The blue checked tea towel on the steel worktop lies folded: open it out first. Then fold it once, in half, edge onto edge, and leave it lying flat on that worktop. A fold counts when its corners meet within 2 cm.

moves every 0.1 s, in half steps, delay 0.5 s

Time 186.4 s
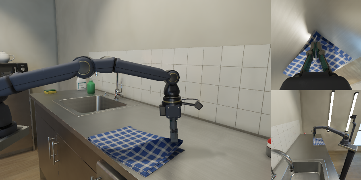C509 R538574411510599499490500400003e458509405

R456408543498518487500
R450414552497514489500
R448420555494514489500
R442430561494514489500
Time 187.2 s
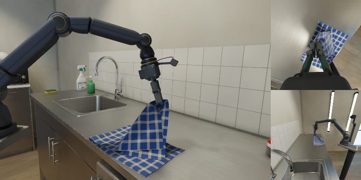C509 R523537425529595490467500406003e436474413

R431472580492516490500
R429482582494514489500
R428490583494514489500e478500521
R429502584494514489500e498506517
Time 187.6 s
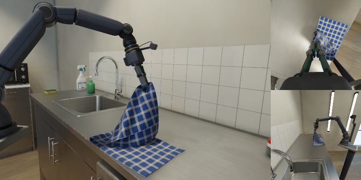C509 R508524440537591482457500410003e421465420

R432514584494514489500e508516526
R434524583492514490500e516526536
R432532581492514490500e522536544
R433538580492514490500e525546552
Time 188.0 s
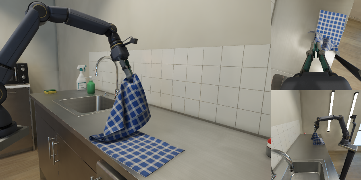C509 R492519458542587473447499415003e410462428

R435544578491516492500e526558564
R440554575491516492500e524572572
R447564571490514493500e517586577
R452572565490514493500e505594578
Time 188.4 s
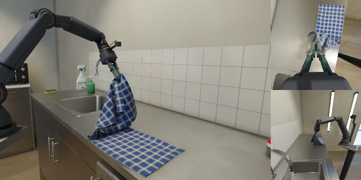C509 R477522477545581464438499421003e411465433

R454580560493514493500e496604577
R459588555498514493500e498608562
R464594549504512493500e504610547
R472600543510512492500e506604532
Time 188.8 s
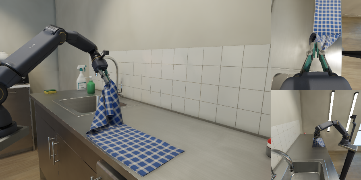C509 R463533494546575453430499429003e416478447

R479602535517512491500e505588521
R484592526517510491500e505566510
R491574519515508495500e504544504
R496548513510504498500
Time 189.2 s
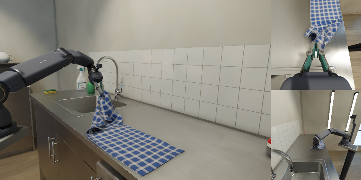C509 R453551507544571445422500437003e417501464

R499520504
R499502501503500500500
hold
hold
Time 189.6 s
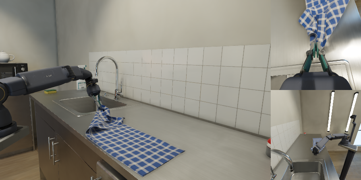C509 R449573514544573448417511445003e417521469

R506454487499494507500
R513408471498490514500
R517392464500490518500e540406453
R519394458501488517500e524398449
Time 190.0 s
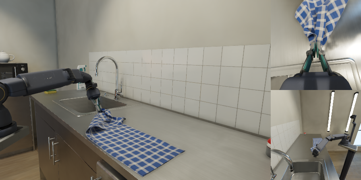C509 R448577515544575450416513447003e418524470

R524398452499488516500e511394443
R528404448501488514500e498396442
R534412442502488513500e491402435
R542416435503490511500e492414431
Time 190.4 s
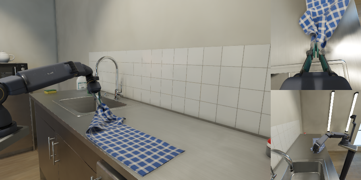C509 R450564511541578452419507443003e423516465

R547422432505490510500e500432428
R550428429505490507500
R553432426506490505500
R554434425506490505500
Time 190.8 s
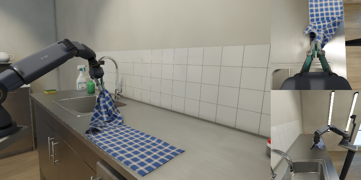C509 R456542500536583457424499435003e426492453

R554436425506488505500
R547442424507484504500
R516466431507478507500
R480492444509472508500e462456420
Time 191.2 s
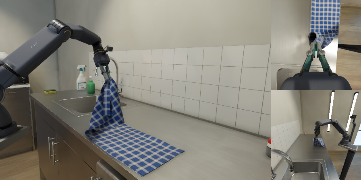C509 R465527487534586462429497429003e426476436

R444526463506474508500
R417552479503480506500
R407564486502484504500
R409568491500484506500
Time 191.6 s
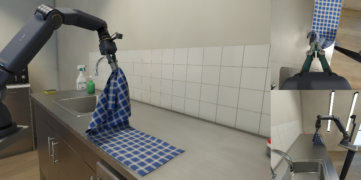C509 R477512468534590472439499421003e424466419

R411572495500484506500
R412574499502484504500
R417576509502480504500
R424582518503476506500e512504508
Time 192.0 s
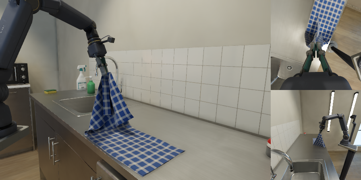C509 R463519460534592482454500411003e412457405

R434586529502470504500
R440588537500464503500
R444586547500466503500
R452578556501478501500
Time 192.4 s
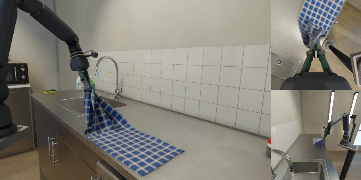C509 R443536460534593487466499406003e399453404

R476556575500504494500
R503534592499530489500
R522526598499542486500e533572610
R532524599498544485500e521580605
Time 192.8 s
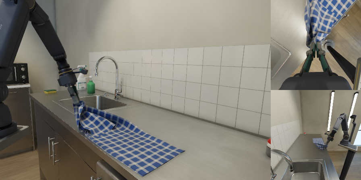C509 R429555467534594496490499401003e406455408

R536526600498544485500e512590603
R536528600498544485500e502600599
R539526591496540486500e500610586
R538522583498536487500e500620575
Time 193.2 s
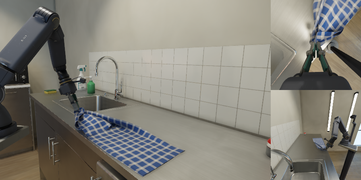C509 R425567484538592492481499402003e417466429

R532516563498528490500e493602556
R522510533498516496500e490562532
R512504516500508497500e492532515
R509500514500504497500e495526512
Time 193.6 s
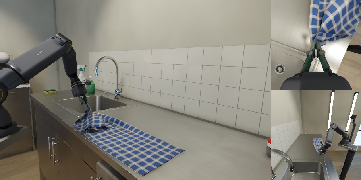C509 R433573506543587475450500414003e420487453

R508502515500504497500e496532510
R508504515500506497500e498538511
R500500524500500497500e496556513
R500498524501498499500e499576513
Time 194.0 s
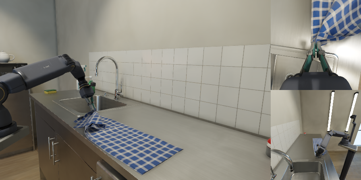C509 R438576518543583465435501424003e419508465

R512506505499508499500e502578507
R518508492499512499500e500550503
hold
R501500499
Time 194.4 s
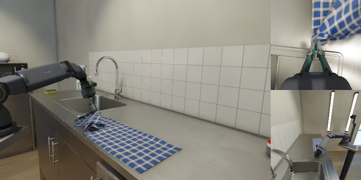C509 R440577521543582463433502426003e417516468

hold
hold
R500500500500500500532
hold
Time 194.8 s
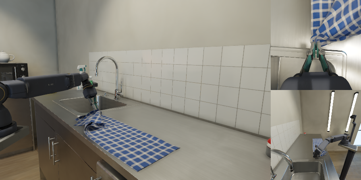C509 R441578523542582461429502429003e417530470

hold
hold
hold
hold
hold
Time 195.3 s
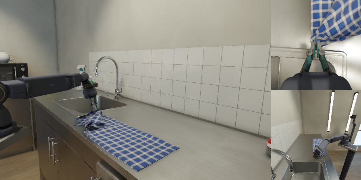C509 R441578522542582461429503429003e418530470

hold
R500492503501500501508
R498454511512500514500e512460492
R494420513521498524500e531428477
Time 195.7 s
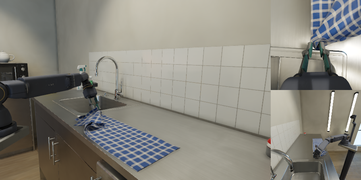C509 R441578522542582461429503429027e418530470

R491434492520490523500e565432451
R487466464515482519500e586448432
R483482450511478515500e582454423
R481488434508470510500e571444416
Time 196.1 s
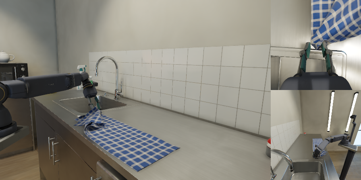C509 R441577523542582461429503429035e417530470

R476494413505460507500e559428405
R471498398500456503500e549430401
R470500393497456500500e539450406
R473498392496456496500e532466413
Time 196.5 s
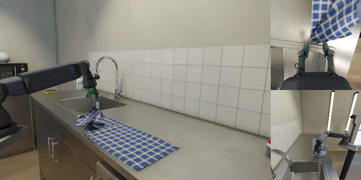C509 R439564519529593478436502423043e430516460

R475498394495458493500e525472418
R476500401494462492500e517476427
R481500416493466493500e511480440
R489500444496478496500e506488460
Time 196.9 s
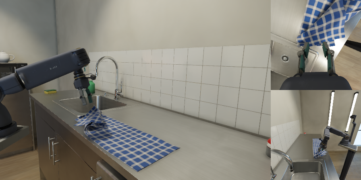C509 R434562503531594489458503409043e443502440

R496500478
R498500496497498500500
R500500500
hold
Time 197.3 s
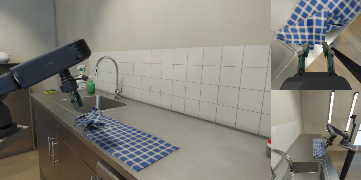C509 R428562477539592498493501400043e449495421

hold
R501514501504490493500
R506536503509472481500
R509548502510460474500e503512511
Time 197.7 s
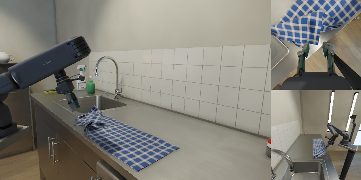C509 R427562472540592499500500400043e450493416

R509550502508458470500e504518520
R506548503507462468500
R506544503506466470500
R504532501503474479500
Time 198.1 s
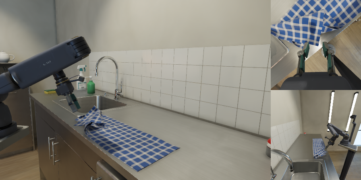C509 R427565473544590504506501400043e450493416

R501512501
hold
hold
R501502501
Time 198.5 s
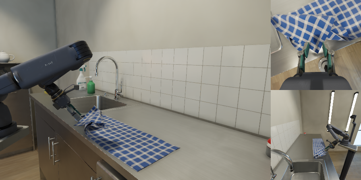C509 R429576473559577524536502407043e450496421

R506512503
R509520502
R506516503
R501508501
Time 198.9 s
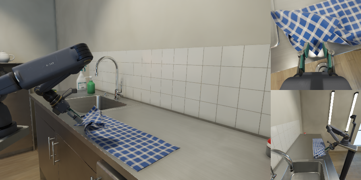C509 R429579473562572530543500410043e450498425

R500506500
hold
hold
hold
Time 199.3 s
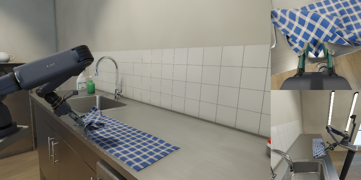C509 R431581474562573530543500410043e450500425

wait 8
R500504500
hold
hold
hold
hold
hold
hold
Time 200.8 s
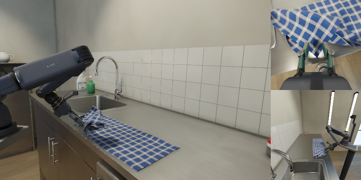C509 R431581474562572530543500410043e450501426

R501504499500500500490
R501504499500500500490
R500504500499500501490
hold
R501504499499500501490
R501504499500500500490
R501504499500500500490
R500504497497500500490
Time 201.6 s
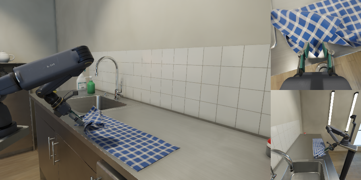C509 R431581474562572530543500410041e450501426

R500504497497500500490
R501504499499500501492
R501504499499500501495
hold
